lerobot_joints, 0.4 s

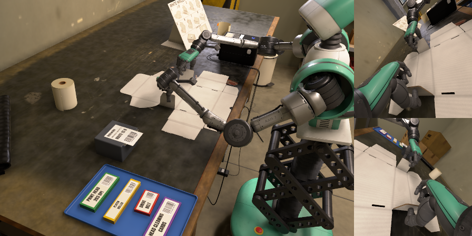R joints 69 35 -54 71 100 -61 -50, 626 -100 57, 9 25 -96, 35 90 27, 25, tips 17 19 107, 17 74 107, 6 44 74, -10 40 66, -21 39 60. L joints 57 26 -29 75 78 -74 -46, 622 107 59, 10 -23 -97, -39 89 -25, 24, tips 16 -20 106, 17 -74 107, 6 -44 74, -10 -40 66, -21 -39 59. Torso joints 223. Base. Camera 205 1149 748, 27 -76 -59, -93 -37 5
{"right_j1.pos": 69.4, "right_j2.pos": 35.0, "right_j3.pos": -53.6, "right_j4.pos": 71.0, "right_j5.pos": 99.7, "right_j6.pos": -61.2, "right_j7.pos": -49.9, "right_grip.pos": 26, "right_thumb_x.pos": 16.6, "right_thumb_y.pos": 19.4, "right_thumb_z.pos": 106.5, "right_index_x.pos": 16.6, "right_index_y.pos": 74.0, "right_index_z.pos": 107.3, "right_middle_x.pos": 5.9, "right_middle_y.pos": 43.8, "right_middle_z.pos": 74.3, "right_ring_x.pos": -9.6, "right_ring_y.pos": 40.5, "right_ring_z.pos": 66.3, "right_little_x.pos": -21.4, "right_little_y.pos": 39.2, "right_little_z.pos": 60.0, "left_j1.pos": 56.9, "left_j2.pos": 25.8, "left_j3.pos": -28.8, "left_j4.pos": 74.9, "left_j5.pos": 77.8, "left_j6.pos": -73.6, "left_j7.pos": -46.3, "left_grip.pos": 25, "left_thumb_x.pos": 16.2, "left_thumb_y.pos": -19.7, "left_thumb_z.pos": 106.2, "left_index_x.pos": 16.6, "left_index_y.pos": -74.3, "left_index_z.pos": 107.2, "left_middle_x.pos": 6.1, "left_middle_y.pos": -43.7, "left_middle_z.pos": 74.5, "left_ring_x.pos": -10.1, "left_ring_y.pos": -39.9, "left_ring_z.pos": 65.7, "left_little_x.pos": -21.0, "left_little_y.pos": -38.9, "left_little_z.pos": 59.5, "t1.pos": 223.5, "forward.pos": 0.0, "left.pos": 0.0, "turn_left.pos": 0.0}

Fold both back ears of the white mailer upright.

{"right_j1.pos": 70.3, "right_j2.pos": 37.2, "right_j3.pos": -61.1, "right_j4.pos": 83.2, "right_j5.pos": 80.9, "right_j6.pos": -46.3, "right_j7.pos": -17.4, "right_grip.pos": 25, "right_thumb_x.pos": 16.5, "right_thumb_y.pos": 20.1, "right_thumb_z.pos": 106.1, "right_index_x.pos": 16.5, "right_index_y.pos": 74.4, "right_index_z.pos": 107.3, "right_middle_x.pos": 6.0, "right_middle_y.pos": 43.8, "right_middle_z.pos": 73.6, "right_ring_x.pos": -9.7, "right_ring_y.pos": 40.5, "right_ring_z.pos": 66.4, "right_little_x.pos": -21.2, "right_little_y.pos": 39.2, "right_little_z.pos": 60.1, "left_j1.pos": 52.0, "left_j2.pos": 27.4, "left_j3.pos": -30.1, "left_j4.pos": 85.7, "left_j5.pos": 63.5, "left_j6.pos": -64.2, "left_j7.pos": -24.3, "left_grip.pos": 26, "left_thumb_x.pos": 16.3, "left_thumb_y.pos": -18.7, "left_thumb_z.pos": 106.2, "left_index_x.pos": 16.5, "left_index_y.pos": -74.3, "left_index_z.pos": 107.8, "left_middle_x.pos": 6.2, "left_middle_y.pos": -43.7, "left_middle_z.pos": 73.8, "left_ring_x.pos": -10.2, "left_ring_y.pos": -39.9, "left_ring_z.pos": 65.4, "left_little_x.pos": -21.0, "left_little_y.pos": -38.9, "left_little_z.pos": 59.2, "t1.pos": 223.4, "forward.pos": 0.0, "left.pos": 0.0, "turn_left.pos": 0.0}
